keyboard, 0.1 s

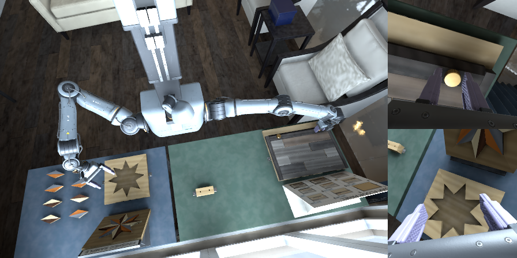R -526 1113 203, 51 82 -27, -69 20 -69, 94. L 801 1277 557, 7 100 0, 96 -7 26, 37. Base. Camera 1331, -3 91 41, 100 4 0

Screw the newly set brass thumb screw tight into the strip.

L> q6
